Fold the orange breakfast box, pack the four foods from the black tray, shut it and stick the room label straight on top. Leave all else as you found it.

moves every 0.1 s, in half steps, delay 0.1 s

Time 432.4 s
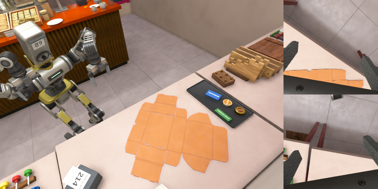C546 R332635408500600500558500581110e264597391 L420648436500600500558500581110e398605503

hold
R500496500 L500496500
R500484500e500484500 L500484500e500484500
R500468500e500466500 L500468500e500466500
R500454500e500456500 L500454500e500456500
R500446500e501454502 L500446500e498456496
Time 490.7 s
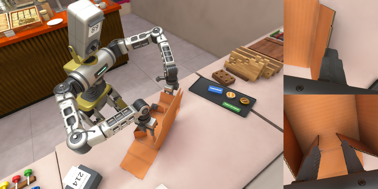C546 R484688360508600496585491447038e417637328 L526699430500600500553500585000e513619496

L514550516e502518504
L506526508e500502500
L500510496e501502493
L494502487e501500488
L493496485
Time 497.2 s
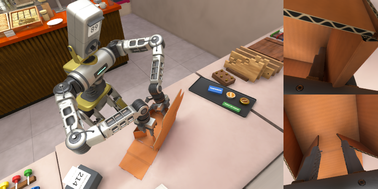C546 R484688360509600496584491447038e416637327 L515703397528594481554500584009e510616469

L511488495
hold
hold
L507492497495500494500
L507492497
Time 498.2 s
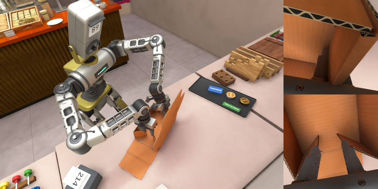C546 R484688360509600496584491447038e416637327 L515702397529594481555500584009e510616469

L509534500e499510494
L509540500
L507546501
L507546501
hold
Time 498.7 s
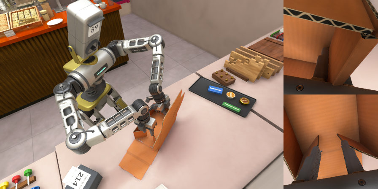C546 R484688360509599496584490447037e416637327 L515702396530593480555500584009e509616469

L507546501
hold
L507546501497500495508
hold
L507540501498500496540
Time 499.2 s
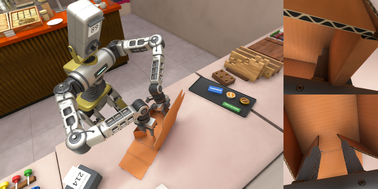C546 R484688360509599496584490447037e416637327 L515703396530593480555500584009e509616469

L503518501500500500500
L501494502504500505500
L503488501
hold
hold
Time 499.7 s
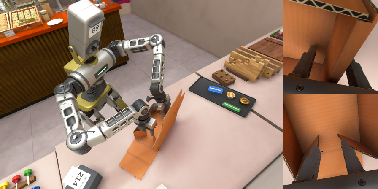C546 R484688360508600496585491447037e416637327 L515701397527595482555500584050e509615469

hold
hold
hold
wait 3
L504502498
hold
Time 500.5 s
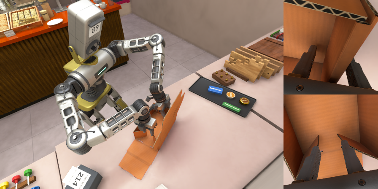C546 R484688360508600496585491447037e416637327 L516701397528594482555500584050e509615469

hold
hold
R494486487502496508503 L495500498509500514540
R489454476507490515500 L488496497519502527540
R485452467505478511496 L478500495524502529540
R476478463503468505491 L467506491525500526524
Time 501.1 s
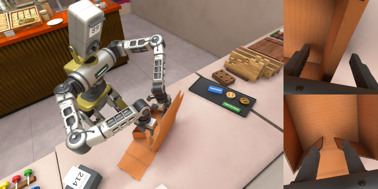C546 R482682357502600500588498452040e416634327 L514700396516598490555499583092e509617466

R472502458501464502500 L461510478523500520500
R474510457500464500495 L459512468515500513500
R474512457500464500500 L468514473
R473512460500462500495 L481518482
R473512460498462501500 L492524493500500500500
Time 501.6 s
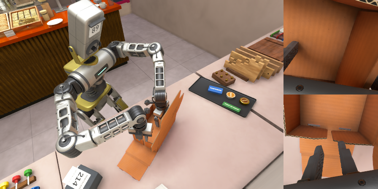C546 R475683346500600501599500483021e406634323 L505703391503600504556495583110e505622455

R473512460498462501496 L497528497
R474512457500464500500 L499530503
R474514457500464500495
R474514457501462502500 L500526504
R474514457501462502496
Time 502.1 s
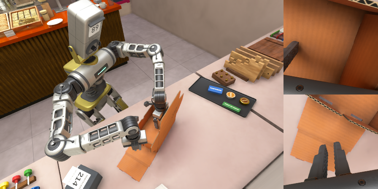C546 R467686334500600500598500521012e396635321 L504705389501600501556499583109e505623456

R475512456500464500500e464494494
R475512456500464500500
R474512457500462500500
R472516458501462502493
R474520459500462500500
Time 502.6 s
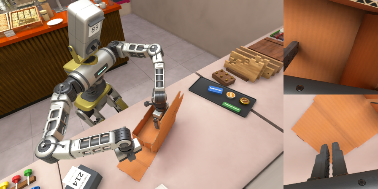C546 R459689323500600500585500553000e387634319 L504705389501600500556499583109e506623456

R478526462500462500500
R478538462500464500500
R479546464500464500500
R480548465500464500500
R484544470500468500500
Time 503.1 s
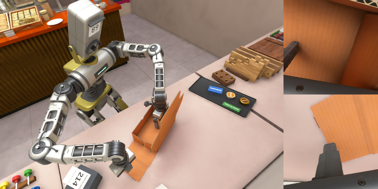C546 R454697314500600500565500576000e382637320 L504705389501600500556499583109e506623456

R490528483498482501500
R497510493498494501500
hold
hold
hold
hold
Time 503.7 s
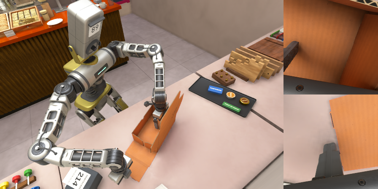C546 R451702311500600500555500583000e381637320 L504705389501600500556499583109e505623456

R503504501
hold
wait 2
R496518495 L496528500
R492530493 L494530496511500495489
R497524497503502501500 L495530498
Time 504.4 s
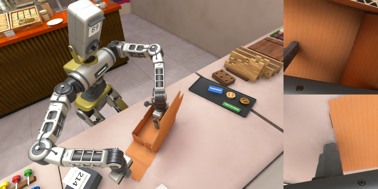C546 R451704311500600499555501583000e380638320 L504705389501600500556499583109e505624455

R505508506 L499530507
R511504515
R515504517500500500500
R513504514
R513504514
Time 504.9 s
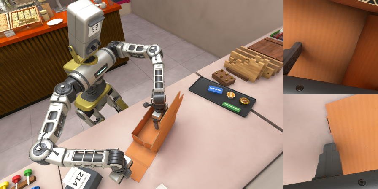C546 R451705312499600499557501582000e381639320 L503705388501600501556499583098e505624454

R513498514
R512492512
R512482512
R512472512
R515462517
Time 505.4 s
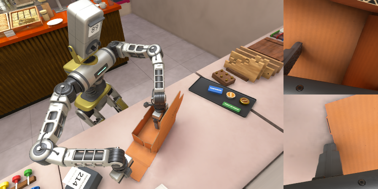C546 R452703313499600498557502582000e382638320 L504705388501600501556499583097e505624454

R519458522
R525454530
R529456539
R535466548
R540480552
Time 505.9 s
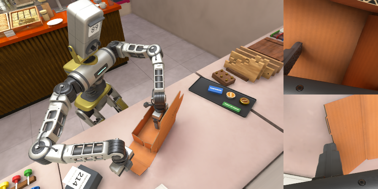C546 R455690319499600498557502582000e385635319 L504705388501600501556499583097e505624454

R542498558e538498502
R539504550e537498503
R533512544e535500504
R527520534e526504504
R512538512e512514503
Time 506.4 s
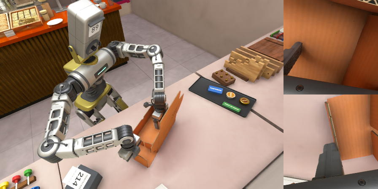C546 R465690332500600500556501583000e394635320 L504705388501600501556499583098e505624454

R497556493
R487568477
R483566473
R487550477
R495534489
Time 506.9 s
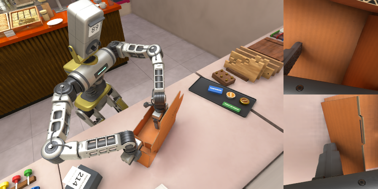C546 R463703329500600500556500583000e392640320 L504705388501600501556499583098e505624454

R505518502
R509504511
R510498513
R509492511
R509480511
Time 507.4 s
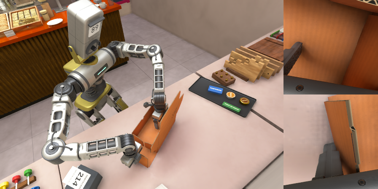C546 R463705329499600499557501582000e392640321 L504705388501600501556499583097e505624454

R510468513
R515458517
R520452524
R526448532
R531448543
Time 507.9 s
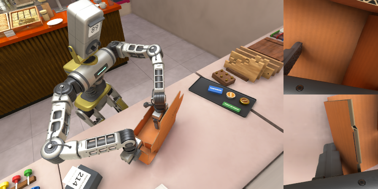C546 R464695331499600499557502582000e395636320 L504705388501600501556499583097e505624454

R537456551
R541468556
R542484558
R539488550
R526492532
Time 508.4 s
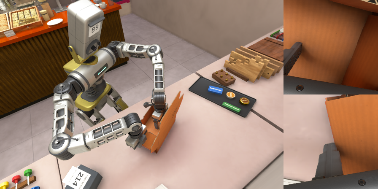C546 R473685344499600500556501583000e406634323 L504705388501600501556499583098e505624454

hold
hold
R504480500
R506462499502498499500
R514468511
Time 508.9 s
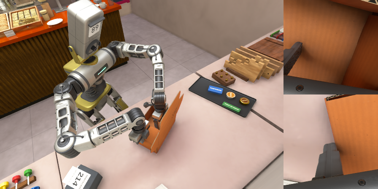C546 R475681347500600500556500583000e408633323 L504705388501600501556499583098e505624454

R517490518502500499540
R514502516500500500540
R506502504500500500540
R502502499500500500540
hold
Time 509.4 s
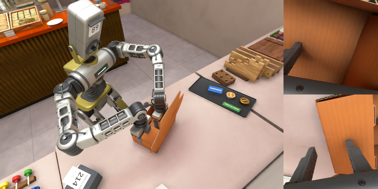C546 R477679350500600500556500583067e411632325 L504705388501600501556499583098e505624454

hold
R503508497
R508526498497500493500
R514546498491500486484e492508497
R522552499487500482500e492510497
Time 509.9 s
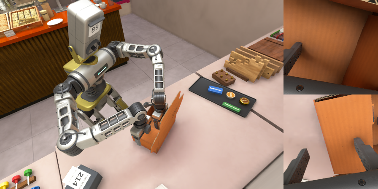C546 R479684350505600497556500583068e410634324 L504705388501600500556499583098e505624454

R526546499486500480483e496518500
R525544497485500478500
R521546493485500478492
R515546489487500482500
R512544488490500483494
